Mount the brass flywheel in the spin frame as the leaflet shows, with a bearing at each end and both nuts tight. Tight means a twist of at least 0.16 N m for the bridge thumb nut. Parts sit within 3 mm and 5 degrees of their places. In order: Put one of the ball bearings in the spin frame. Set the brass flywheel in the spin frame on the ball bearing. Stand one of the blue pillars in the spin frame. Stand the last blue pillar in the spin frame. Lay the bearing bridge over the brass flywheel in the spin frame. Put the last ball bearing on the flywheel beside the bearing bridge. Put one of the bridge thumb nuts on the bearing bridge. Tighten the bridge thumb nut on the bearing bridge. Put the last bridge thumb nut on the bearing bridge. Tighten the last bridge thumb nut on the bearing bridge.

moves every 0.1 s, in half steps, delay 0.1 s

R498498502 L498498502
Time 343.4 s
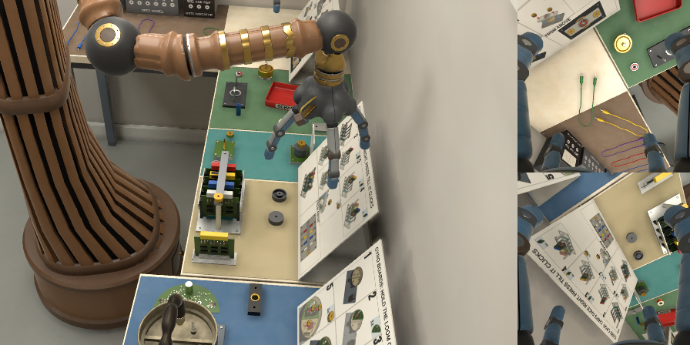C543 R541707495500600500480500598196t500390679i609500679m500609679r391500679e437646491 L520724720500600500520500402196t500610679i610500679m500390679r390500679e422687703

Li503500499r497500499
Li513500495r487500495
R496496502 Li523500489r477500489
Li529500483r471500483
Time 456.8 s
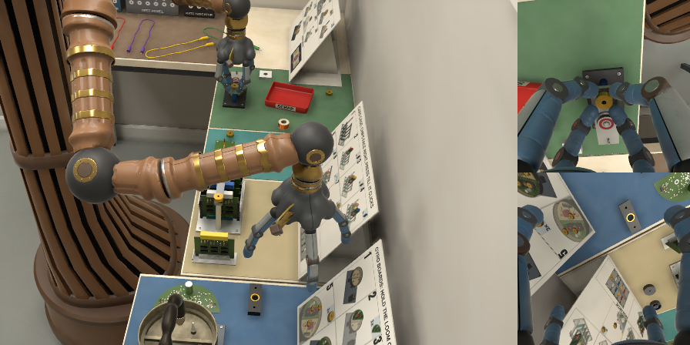C543 R531743456500600500480500598196t500390679i609500679m500609679r391500679e429694454 L493776658499600499433499425029t500524679i524500679m500475679r476500679e412723721

L498500500502394498500t500498500i498500500m500502500r503500500
L498500500502394498500t500496500i495500500m500505500r505500500e460546410
L498500500502398500500t500496500r506500500
L498500502502434500500t500496500i495500500m500505500r506500500
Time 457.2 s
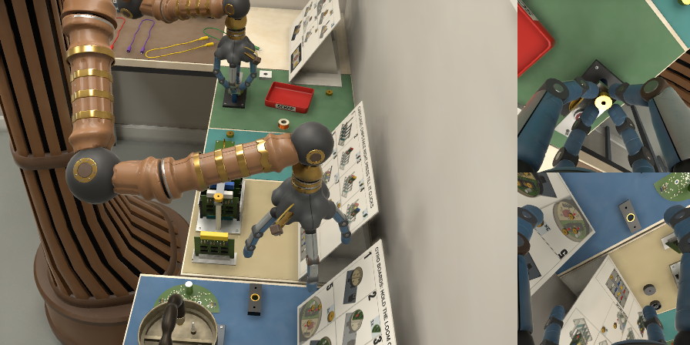C543 R531743456500600500480500598196t500390679i609500679m500609679r391500679e429694454 L493776658500600499509499400024t500521679i522500679m500478679r479500679e402734701

Lt500496500i497499500m500501500r501500499
Lt500499500i498499499m500501499r503500498
Lt500497498i494499497m500506497r508500496
L498500502500506500500t500495497i490500495m500510495r512500495
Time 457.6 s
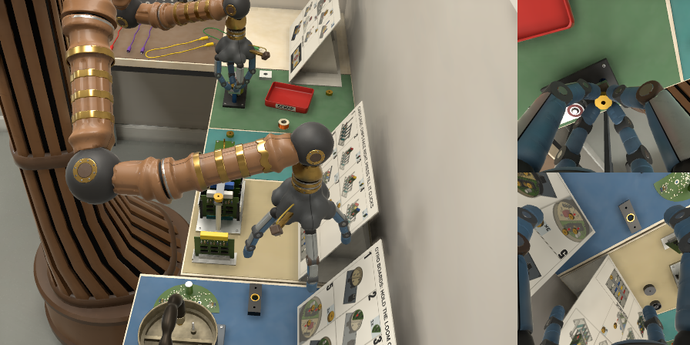C543 R531743456500600500480500598196t500390679i609500679m500609679r391500679e429694454 L493776658500600500528500404021t500519679i520500680m500479679r480500679e401735699

L498500500500542500500t500495497i491500495
L498500502500584498500
L498498502500604498500i491500495
L498498502498606500500t500495497i490500495m500510495r512500494
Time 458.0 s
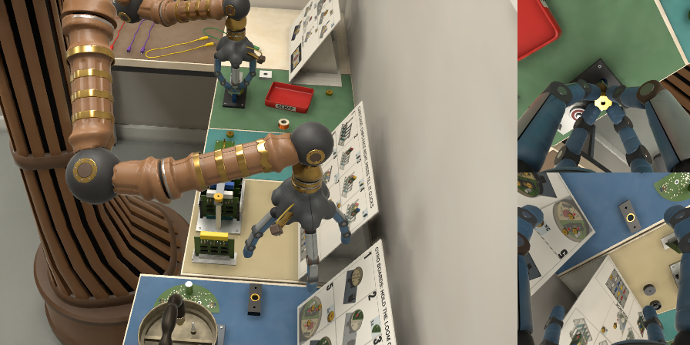C543 R531743456500600500480500598196t500390679i609500679m500609679r391500679e429694454 L493776658500600501486501401019t500519678i519500679m500480679r481500680e407729712

L498498502498606502500t500493496i488500494m500511494r513500493e554442589
L498498502498608500500
L498498502498608500500r514499493
L498498502498608500500
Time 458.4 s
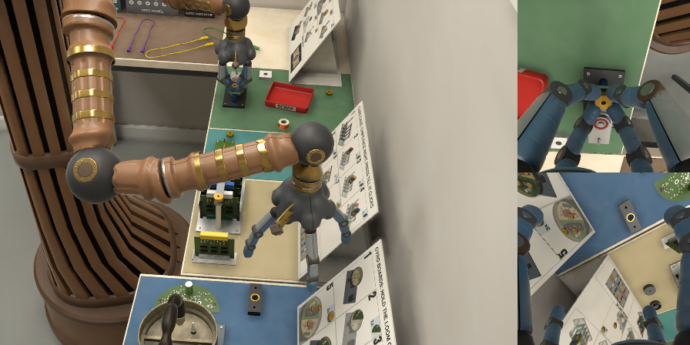C543 R532743456500600500480500598196t500390679i609500679m500609679r391500679e429694454 L493776658500600501418501443019t500519678i519501679m500481678r481500679e419715730

L498498500498608500500
L498498500498608502500
L500498500498606502500e568418548
L498498500498606500500
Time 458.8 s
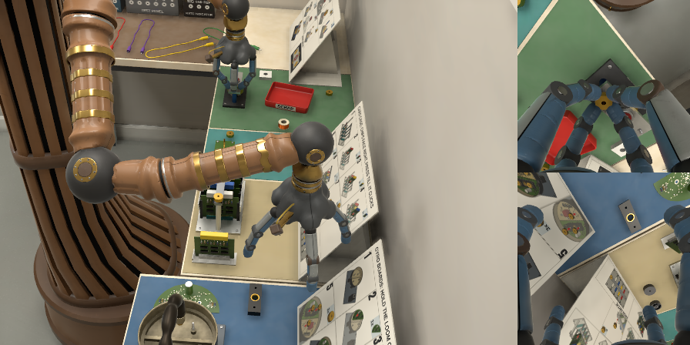C543 R531743456500600500480500598196t500390679i609500679m500609679r391500679e429694454 L493776658500600501401500512019t500519678i519501679m500481678r481500680e429703740

L498498502498608500500
L498498500498608502500
L498498500498606502500
L498498500498606500500
